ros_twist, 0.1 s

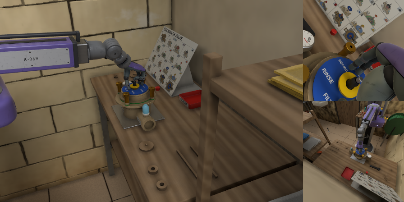R 649 -60 151, 0 -1 -100, 99 16 0, 55, tips 15 12 122, 24 82 123, 6 82 123, -8 30 75, -18 31 67. Base. Camera 93 -1048 694, 48 73 -49, 83 -56 -4

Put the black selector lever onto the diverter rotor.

twist: {linear: {x: 0.000, y: 0.000, z: 0.000}, angular: {x: 0.00, y: 0.00, z: 0.00}}
gripper: {position: 0.055}
thumb: {thumb_x: 0.000, thumb_y: 0.000, thumb_z: 0.000}
index: {index_x: 0.000, index_y: 0.000, index_z: 0.000}
middle: {middle_x: 0.000, middle_y: 0.000, middle_z: 0.000}
ring: {ring_x: 0.000, ring_y: 0.000, ring_z: 0.000}
little: {little_x: 0.000, little_y: 0.000, little_z: 0.000}
cmd_vel: {linear: {x: 0.000, y: 0.000}, angular: {z: 0.00}}
